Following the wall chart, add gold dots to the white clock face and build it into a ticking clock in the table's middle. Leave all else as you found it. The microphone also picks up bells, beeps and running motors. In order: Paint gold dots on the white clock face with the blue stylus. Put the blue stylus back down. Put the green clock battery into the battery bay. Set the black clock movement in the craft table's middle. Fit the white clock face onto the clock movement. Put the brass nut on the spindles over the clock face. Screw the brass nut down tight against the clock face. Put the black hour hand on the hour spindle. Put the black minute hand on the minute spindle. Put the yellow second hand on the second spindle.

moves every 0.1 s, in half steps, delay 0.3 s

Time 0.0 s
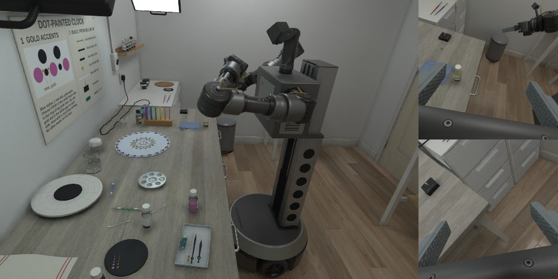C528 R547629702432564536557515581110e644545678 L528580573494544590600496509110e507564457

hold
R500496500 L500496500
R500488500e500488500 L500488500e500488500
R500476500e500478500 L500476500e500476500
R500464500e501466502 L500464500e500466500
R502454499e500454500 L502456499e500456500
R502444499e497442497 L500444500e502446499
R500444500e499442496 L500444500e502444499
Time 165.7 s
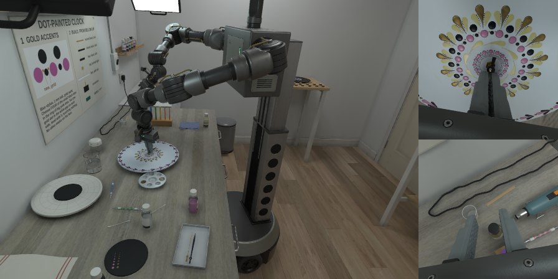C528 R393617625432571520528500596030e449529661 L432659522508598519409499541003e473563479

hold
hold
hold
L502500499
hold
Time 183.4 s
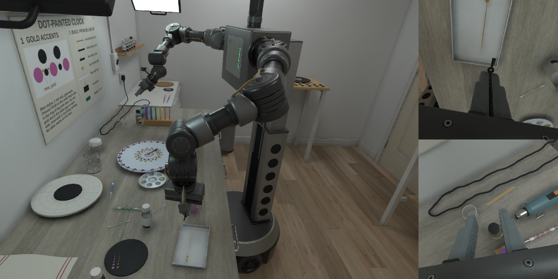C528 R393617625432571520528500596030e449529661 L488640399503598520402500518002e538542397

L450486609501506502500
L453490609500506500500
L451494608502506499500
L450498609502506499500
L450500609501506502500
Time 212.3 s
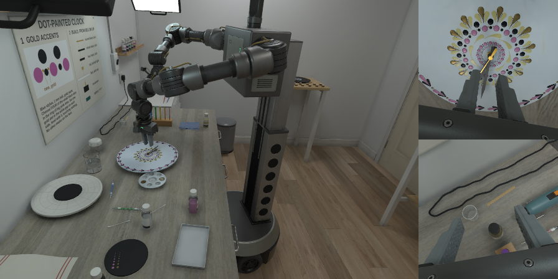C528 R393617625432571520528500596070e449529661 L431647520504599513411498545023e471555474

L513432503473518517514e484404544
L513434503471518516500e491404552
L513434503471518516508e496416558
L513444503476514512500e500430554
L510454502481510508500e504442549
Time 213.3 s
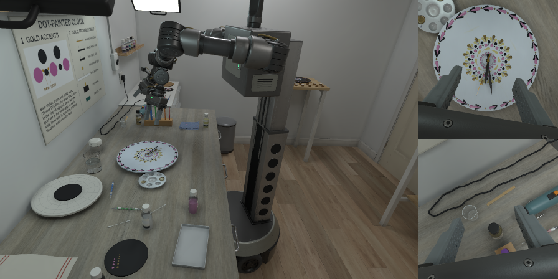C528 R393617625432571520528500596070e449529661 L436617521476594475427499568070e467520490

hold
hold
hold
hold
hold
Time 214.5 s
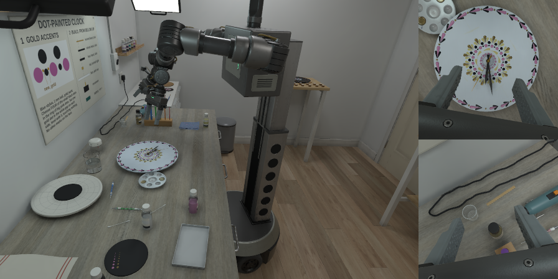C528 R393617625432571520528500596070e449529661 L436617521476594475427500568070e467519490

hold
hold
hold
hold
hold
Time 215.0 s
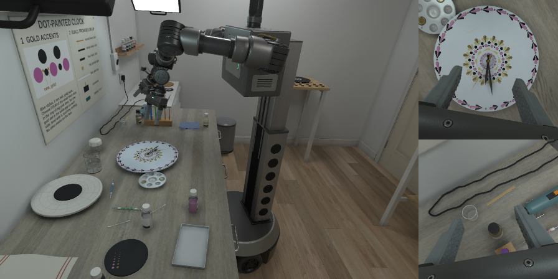C528 R393617625432571520528500596070e449529661 L436617521477594475427500568070e467519490

hold
hold
hold
hold
hold
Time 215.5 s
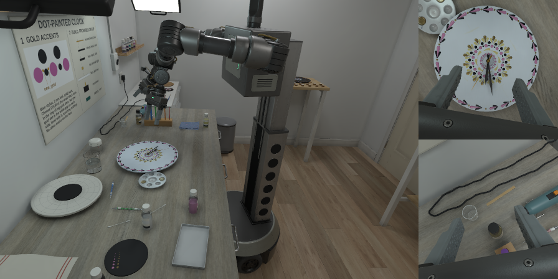C528 R393617625432571520528500596070e449529661 L436617521476594475427500568070e467519490

done
